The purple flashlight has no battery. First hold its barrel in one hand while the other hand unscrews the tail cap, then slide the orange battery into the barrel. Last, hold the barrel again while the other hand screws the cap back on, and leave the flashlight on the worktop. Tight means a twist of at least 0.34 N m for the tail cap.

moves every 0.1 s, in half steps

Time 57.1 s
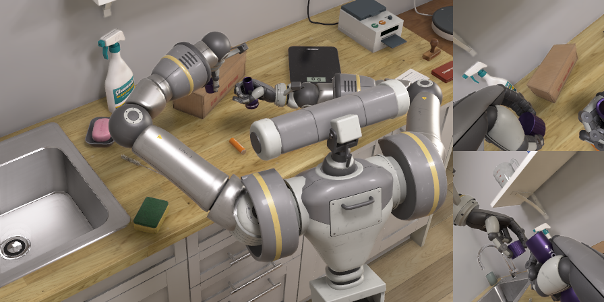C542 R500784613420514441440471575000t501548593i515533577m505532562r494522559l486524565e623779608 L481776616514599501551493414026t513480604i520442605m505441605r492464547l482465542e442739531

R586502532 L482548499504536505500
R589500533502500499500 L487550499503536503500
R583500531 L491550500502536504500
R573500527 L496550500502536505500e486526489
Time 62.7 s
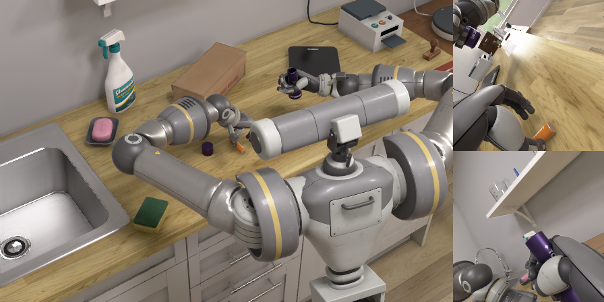C542 R528784624420515442440471575000t501548593i515533577m505532562r494522559l486524565e644766599 L503824616490598514418500443037t513485604i520436605m505436605r492466556l482467550e439767539

L498502501
hold
hold
L500518500
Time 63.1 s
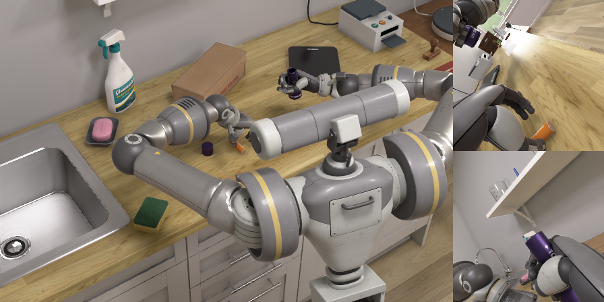C542 R528784624420515442440471575000t501548593i515533577m505532562r494522559l486524565e644766599 L503824616490598514418500443037t513485604i520436605m505436605r492466556l482467550e439767539

L500536500t500494500i500502500m500503500r500500499l500500499
L498538501t500499500i500501500m500501500r499500500l500501500
L498530501t500496500i500502500m500502500r499500500
L500520500t500501500r500500501
